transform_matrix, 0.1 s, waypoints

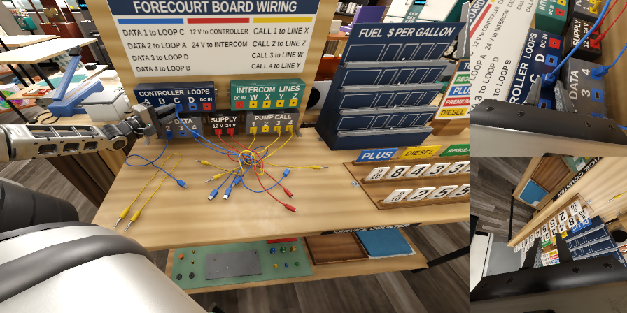R 445 -330 241, 64 0 -77, 0 100 0, 27. L 471 526 173, 99 -13 0, 0 0 -100, 27. Base. Head 32 43. Camera 111 44 471, 62 38 -68, 52 -85 0
right matrix: -0.768 0.002 0.641 0.445 0.001 1.000 -0.001 -0.330 -0.641 0.000 -0.768 0.241; gripper: 0.027
left matrix: -0.132 -0.004 0.991 0.471 -0.991 -0.001 -0.132 0.526 0.002 -1.000 -0.004 0.173; gripper: 0.027
base: 0.000 0.000 0.000
head: 0.551 0.750

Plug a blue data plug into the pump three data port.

left matrix: -0.123 -0.004 0.992 0.450 -0.992 0.006 -0.123 0.522 -0.006 -1.000 -0.004 0.174
head: 0.549 0.750
